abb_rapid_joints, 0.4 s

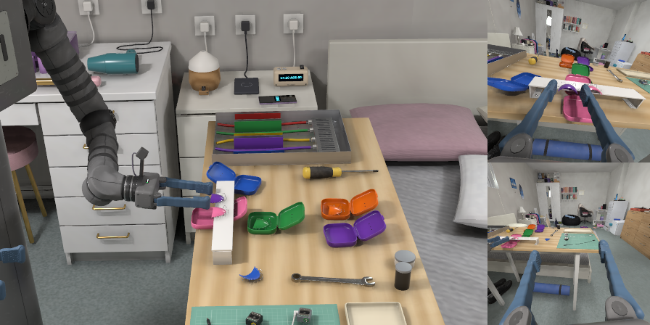R joints -31 25 34 120 120 -49 116, 439 -402 947, 90 42 -7, 43 -89 17, 124. L joints 14 17 -58 99 -35 -92 -66, 566 130 832, 94 33 -10, 33 -94 0, 50. Camera 1228 -1167 1695, -35 81 -47, 92 38 -3
T_ROB_R: MoveAbsJ [-30.5,24.8,34.2,119.9,119.6,-48.7,115.5], vmax, fine, tool0;
T_ROB_R: g_MoveTo 124.0;
T_ROB_L: MoveAbsJ [14.3,17.2,-57.7,99.2,-34.8,-92.2,-66.2], vmax, fine, tool0;
T_ROB_L: g_MoveTo 50.2;

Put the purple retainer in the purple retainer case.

T_ROB_L: MoveAbsJ [14.8,17.2,-57.6,98.3,-34.7,-91.5,-66.0], vmax, fine, tool0;
